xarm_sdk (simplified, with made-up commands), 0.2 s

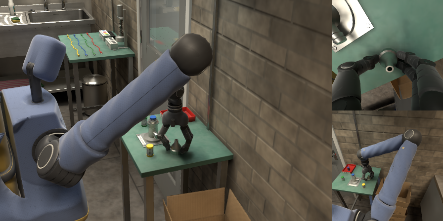R 580 -81 908, 2 -3 -100, 78 -63 3, 41, tips 0 -32 175, 15 32 178, -15 31 178. Camera -115 -1372 1789, 40 81 -43, 90 -45 1
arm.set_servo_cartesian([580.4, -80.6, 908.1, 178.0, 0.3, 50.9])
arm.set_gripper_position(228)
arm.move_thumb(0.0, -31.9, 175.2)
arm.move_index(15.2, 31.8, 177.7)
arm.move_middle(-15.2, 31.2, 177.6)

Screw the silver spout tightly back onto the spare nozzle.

arm.set_servo_cartesian([579.0, -76.1, 931.9, 178.1, 0.3, 51.9])
arm.set_gripper_position(147)
arm.move_thumb(0.0, 6.8, 157.4)
arm.move_index(15.2, -2.1, 164.8)
arm.move_middle(-15.2, -0.8, 165.6)
